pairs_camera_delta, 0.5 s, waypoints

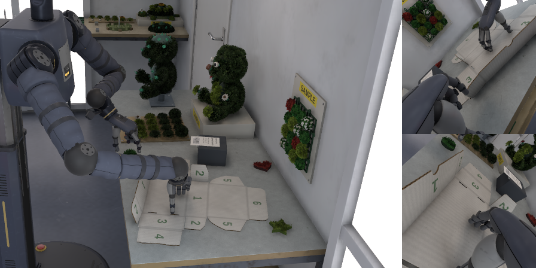R -92 228 1816, -4 88 47, 5 -47 88, 94, tips 15 -7 124, 21 101 125, 4 101 125, -12 102 122, -28 100 104. L -272 56 1983, 7 91 41, -96 -5 27, 49, tips 15 -3 124, 15 -90 125, 6 -43 74, -10 -40 66, -22 -39 60. Base. Camera 1038, 7 -89 -45

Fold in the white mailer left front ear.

R: position x=-8 y=+18 z=+4 rotation rx=-2.1 ry=-1.9 rz=+0.8 grip=-15 thumb thumb_x=-3 thumb_y=+4 thumb_z=+1 index index_x=+0 index_y=+0 index_z=+0 middle middle_x=+4 middle_y=-6 middle_z=+2 ring ring_x=+0 ring_y=+1 ring_z=+0 little little_x=+0 little_y=+1 little_z=+0 | L: position x=+29 y=+36 z=+31 rotation rx=-0.3 ry=+2.1 rz=+0.0 thumb thumb_x=+1 thumb_y=+0 thumb_z=+0 index index_x=+0 index_y=+1 index_z=+0 middle middle_x=+0 middle_y=+0 middle_z=+0 ring ring_x=+0 ring_y=+0 ring_z=+0 little little_x=+1 little_y=+0 little_z=+0 | base forward=+0 left=+0 turn_left=+0.0
